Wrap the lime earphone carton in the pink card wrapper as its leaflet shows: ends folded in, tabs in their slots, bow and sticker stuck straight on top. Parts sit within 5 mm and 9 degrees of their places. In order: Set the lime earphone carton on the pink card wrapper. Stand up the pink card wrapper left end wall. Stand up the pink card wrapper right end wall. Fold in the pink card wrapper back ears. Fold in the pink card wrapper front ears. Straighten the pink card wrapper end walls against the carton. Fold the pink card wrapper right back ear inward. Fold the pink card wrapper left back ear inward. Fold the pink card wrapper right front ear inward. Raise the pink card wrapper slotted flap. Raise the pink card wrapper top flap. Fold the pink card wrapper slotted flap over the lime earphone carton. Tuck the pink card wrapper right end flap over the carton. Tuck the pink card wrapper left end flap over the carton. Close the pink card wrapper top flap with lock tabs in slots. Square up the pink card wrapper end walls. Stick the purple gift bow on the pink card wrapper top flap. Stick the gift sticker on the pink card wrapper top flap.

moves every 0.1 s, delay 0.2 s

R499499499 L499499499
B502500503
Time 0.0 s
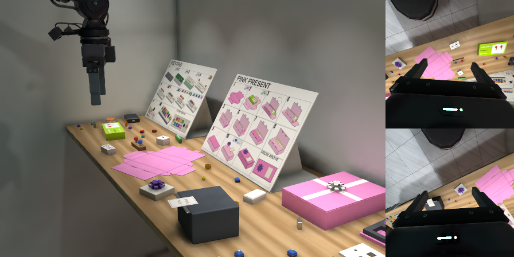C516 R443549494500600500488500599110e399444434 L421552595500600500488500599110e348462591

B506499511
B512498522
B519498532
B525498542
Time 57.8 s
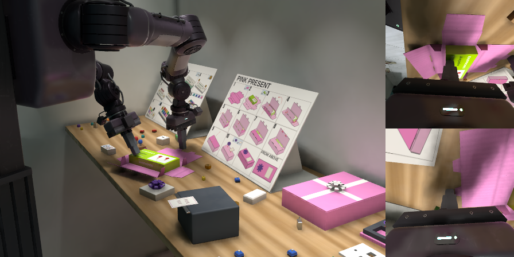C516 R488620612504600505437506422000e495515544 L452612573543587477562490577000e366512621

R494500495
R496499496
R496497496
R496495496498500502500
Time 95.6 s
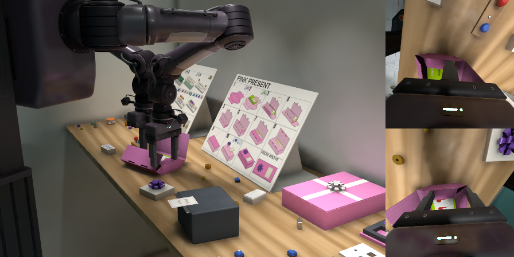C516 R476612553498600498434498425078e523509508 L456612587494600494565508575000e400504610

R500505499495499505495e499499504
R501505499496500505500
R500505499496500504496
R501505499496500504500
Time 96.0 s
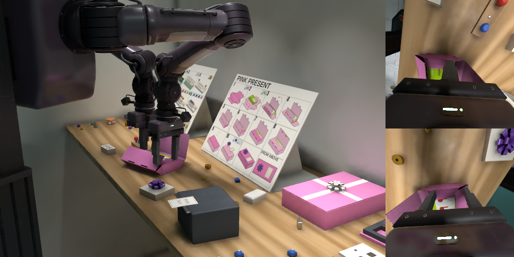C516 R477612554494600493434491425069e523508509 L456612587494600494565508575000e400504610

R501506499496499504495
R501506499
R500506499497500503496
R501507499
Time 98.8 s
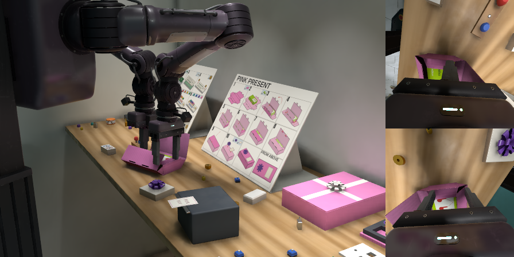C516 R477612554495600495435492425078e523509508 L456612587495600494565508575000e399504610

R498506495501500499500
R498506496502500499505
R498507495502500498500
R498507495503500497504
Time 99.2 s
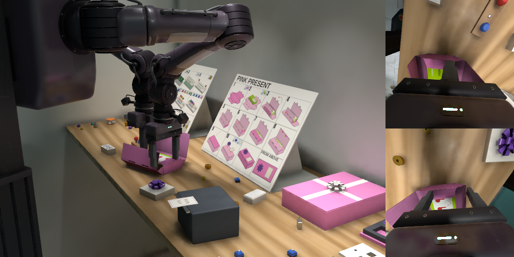C516 R476612553499600500434500425089e524509508 L456612587495600494565508575000e399504610

R497507495504500496500
R498508496505500495497e499503502
R498508496505500496500e499502502
R499508496503500497493e498504502
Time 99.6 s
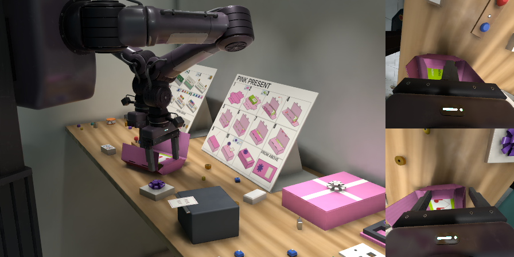C516 R476614552506600508434510425093e524510508 L456612587495600493565508575000e399504610

R499507496501500498500
R499507497499500500494
R500505498497500503500 L498504500500500501500
R500504498494500505495
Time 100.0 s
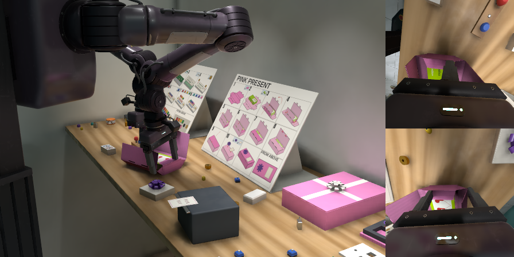C516 R476614553513598515435520426084e523510509 L456612587495600494565508575000e400504610

R501504498494500506500
R500504498494500506495
R501504499495500505500
R500504498495500505495
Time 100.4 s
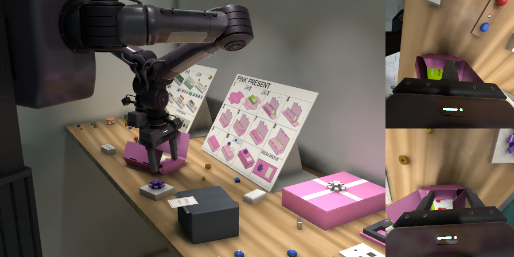C516 R477614553509599511435514426074e523510509 L456612587494600494565509575000e400504610

R501504499495500505500
R501505498496500504496
R501505499496500504500
R501505499496500504495
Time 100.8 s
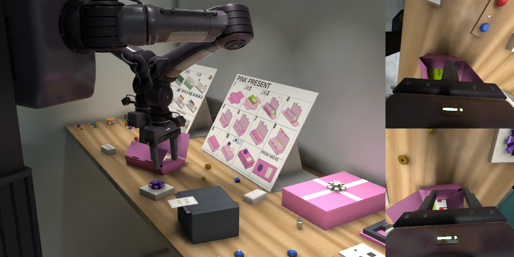C516 R477613554505600506434508425066e523509508 L456612587494600494565509575000e400504610

hold
R501506498
hold
R501506499
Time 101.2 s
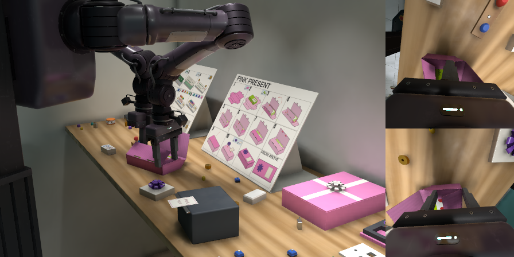C516 R478613554503600504434505425062e523509508 L456612587494600494565509575000e400504610

R501506499498500502500
hold
hold
R501505498496500505500
R501504498493500507497
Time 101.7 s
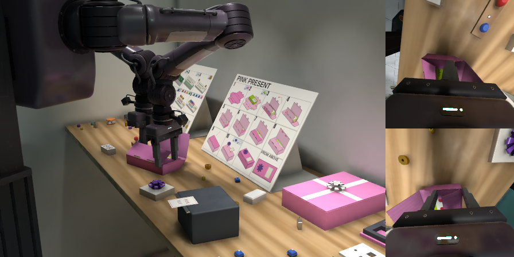C516 R478613554503600503434504425061e523509508 L456612587494600494565509575000e400504610

R501504499493500507500
R501505500495500506494
R502505500496500504500
R502506500496500504491
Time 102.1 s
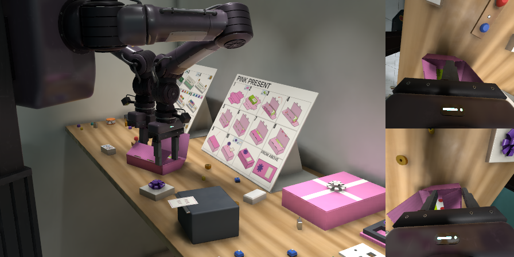C516 R478612555497600497435496424061e523508509 L456612587494600494565509575000e400504610

R501506499
R500507498499500502497
R501507499500500501500
R500507498501500500500
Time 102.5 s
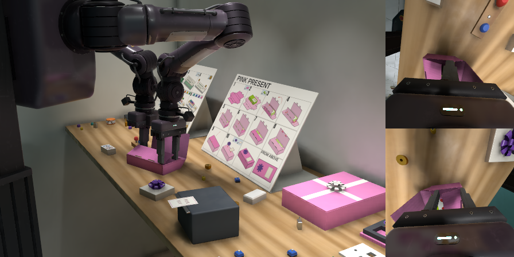C516 R479612555494600493435491425051e523508509 L456612587494600494565509575000e400504610

R500506499502500498500
R500505499503500497500
R500504498
R500504498501500500500
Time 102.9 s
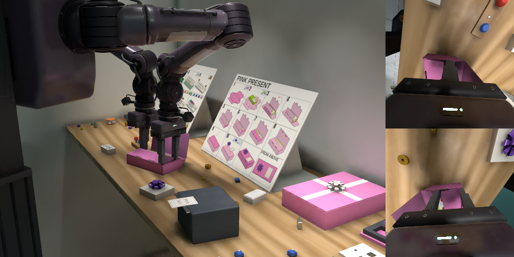C516 R479612556496600496435494425048e523508509 L456612587494600494565509575000e400504610

hold
hold
L501498494496499493500
R500503498501500500500 L504491486493498487500
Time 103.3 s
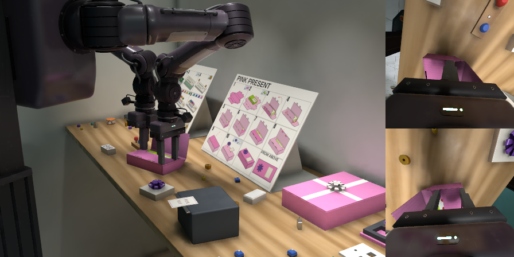C516 R479612556498600498435497424048e523508508 L456612587494600494565509575000e400504610

L503490471491499484500
R500503498501500500500 L501492459491499484500e475507513
L501496459494500487500
L503498466496500490500
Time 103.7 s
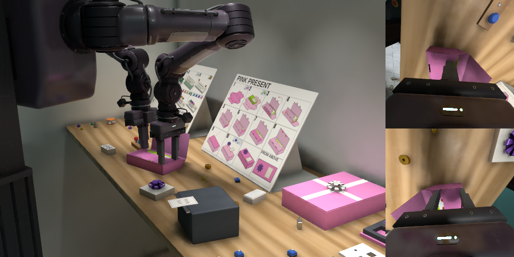C516 R479612556497600498435497424048e524508508 L458610580510599486565504576000e391505615

L504500470496500491500
L503501473497500492500
L501503483498500493500
L499506494498500495500
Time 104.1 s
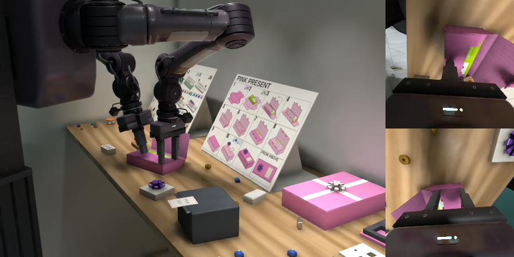C516 R479612556497600499435497424048e524508508 L459609564527594479565499576000e386509617

L499507500500500497500
R500503499500499501500 L499507500501500498500
R500503498498499503500
R500503498496500505500 L499504498
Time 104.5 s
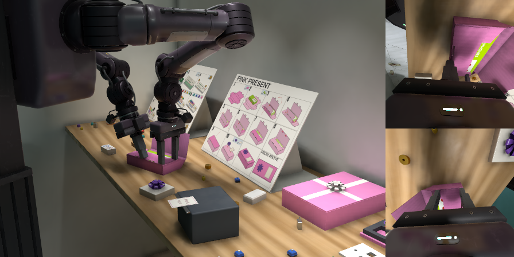C516 R479612556497600499435497424048e524508507 L460611560534591478565495576000e384513617

R500503499496500504500 L498504498500500500500
R501503499499500502506 L497504497
R502499499504500503500
R504495500508501506500
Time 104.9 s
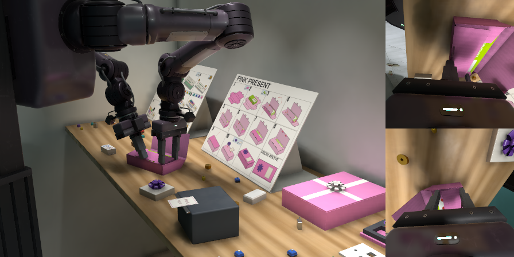C516 R479612556493600495435491424048e524508508 L460611560535591479565493576000e384514617

R505492501510501507500
R505489502509501506500
R506484508506500504500e503492485
R507480515503500502500
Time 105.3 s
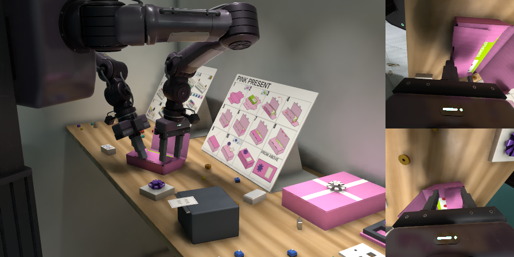C516 R480610556486599504435494424054e526508498 L459611560535591478565493576000e383514617

R508478518502500500500
R508477517
R509472516501500500500
R511468518
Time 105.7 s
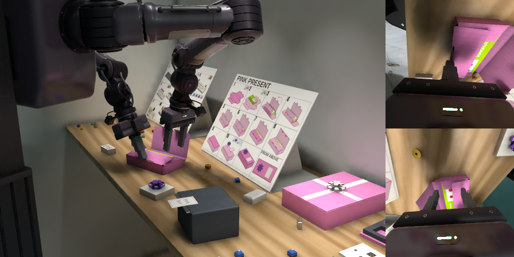C516 R484600563482598511435497424054e527504495 L459611560535591478565493576000e383514617

R518478526499500501500
R525493536e493493531
R527504540498500501500 L499504500500500501500
R524507536498500501500 L499504500501500502500
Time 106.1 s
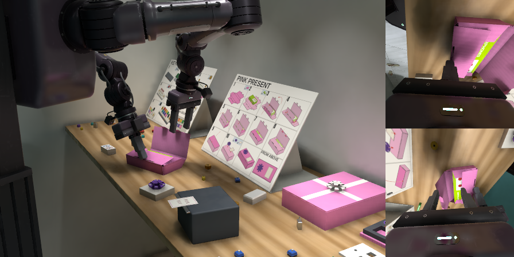C516 R489590571482598511435496424054e526500498 L459611559535591479565493576000e384514617

R514506521
R504502507
hold
R499499499
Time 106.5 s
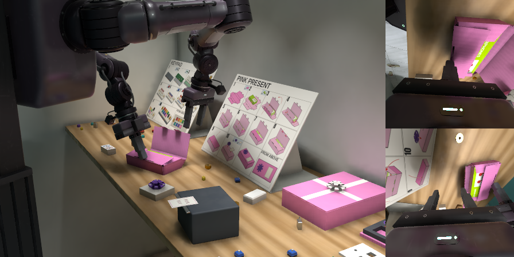C516 R498593586480598508435493424054e522500511 L459611560534592479565493576000e385513617

hold
hold
R496515503496500504506 L500504500
R491527505492499508514 L501504500500499501500
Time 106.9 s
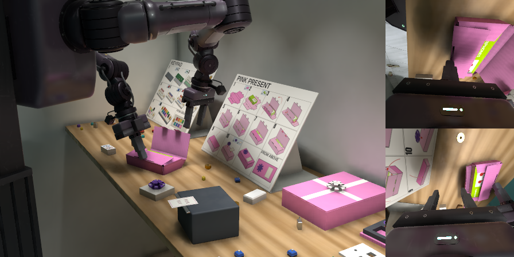C516 R498592586480598508435493424054e522500511 L459611559534592479565493576000e385513617

R489521502492499509500 L501504500500499501500
R490507497493500509500
R491501493494501508500 L500504500501500501500
R490500493494501508522
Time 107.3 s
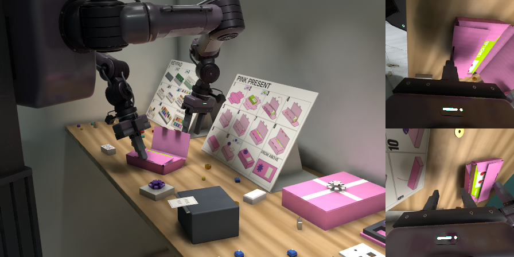C516 R495601588470595498437478425054e518505520 L460611560534592479564494576000e385513617

R490502492494501509500 L500504500501500501500
R491504492495501509500
R492504490495501509500
R491505489494502510506
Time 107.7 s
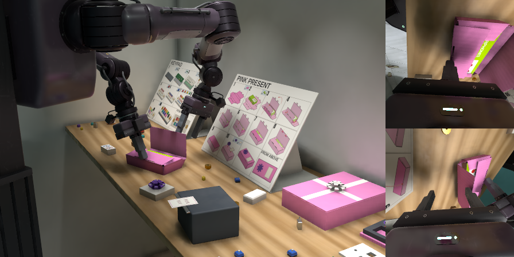C516 R491601585459591490440465429076e516507522 L460611560533592480564493576000e386513617

R488508486492502512500 L500505500
R484512482491502513500e490511513
R484514482492502512500e492511510 L500506500501500500500
R485514483495503509488e498514503 L499506500502500499500e504501500
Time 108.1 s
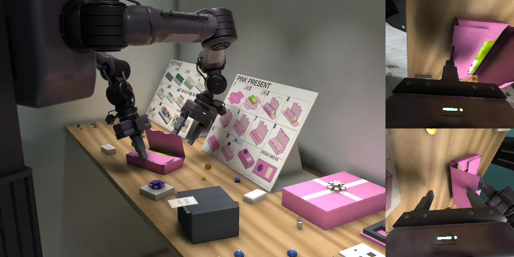C516 R487604580445582482445448435082e514512525 L460611560533592481564493576000e386513616

R488511485499503506500 L499506499502500500500
R490506488502503503480
R493503491503502501500 L499506499501500501500
R495500494504501499477 L499506499502500500500
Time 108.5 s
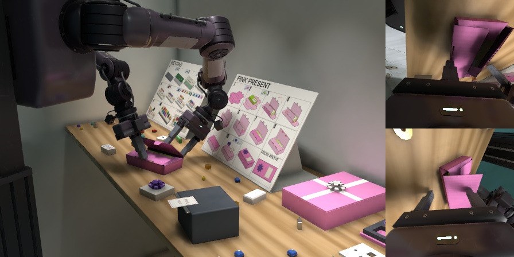C516 R481610573433571478451436441082e514517525 L460611560534592482564491576000e387512616

R497499496505501497500 L499506499502500500500
R497499497505500496497 L499506500503499501500
R497501496506500495500 L500505500504499502500
R497503497506500494500 L500504500504500502500
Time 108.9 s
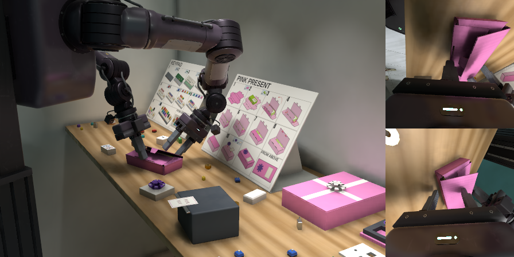C516 R479610570433573484449440439057e519518516 L460611560534593485564489576000e388512616

R498502498504500496500
R498501499502500498500
hold
hold
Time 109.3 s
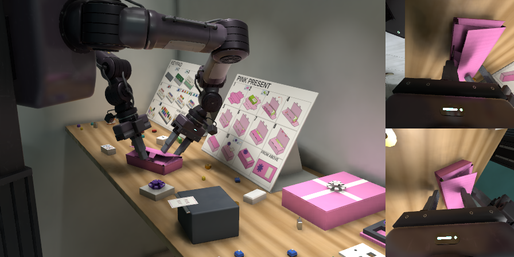C516 R478611569439578490445448435054e522518510 L460611560532594490564486576000e391512615

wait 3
L499504500
hold
hold
R499501499 L499505499501500500500
R498502499 L499505498502500499500
R499502499 L499505497
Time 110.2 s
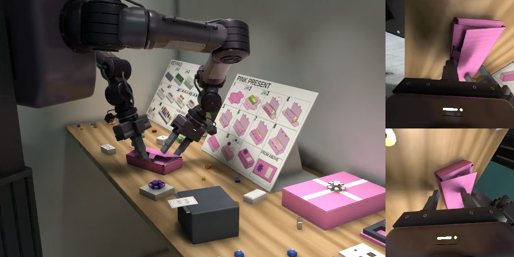C516 R478611569439579490445449434054e522518509 L460611560533594490564486576000e391512614

R499502500 L499505497501500499500
hold
hold
hold
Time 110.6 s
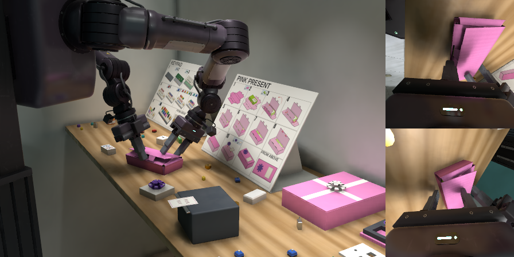C516 R478612569439579490445449434054e522518510 L459611559534594493563483575000e392512614

L500504499501500499500
R500501499 L500504498503500497500
L499504497504500496500
R499502499 L499503497504500496500
